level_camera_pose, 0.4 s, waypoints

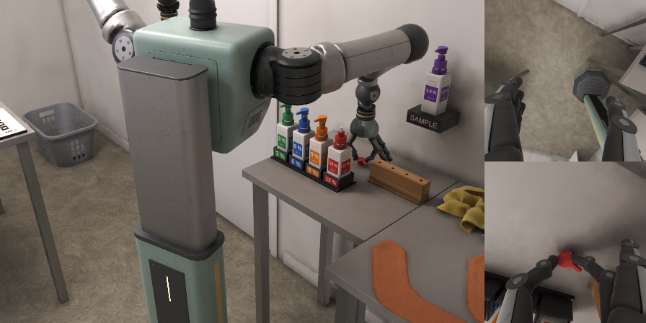R 376 838 1524, 0 100 0, 91 0 -42, 20, tips 0 -20 145, 23 89 140, 0 18 146, -23 89 140. L -259 563 1758, 0 100 0, 85 0 -53, 126, tips 0 76 145, 23 -74 147, 0 -74 147, -23 -74 147. Base. Camera 1720, -2 48 88, 100 3 0
R594709631500600500591500458020t500500500i500500500m500500500r500500500 L435641689500600500585500447126t500500500i500500500m500500500r500500500 B500500500

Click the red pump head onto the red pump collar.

R594704631500600500591500458005t500513495i500498501m500478491r500495503
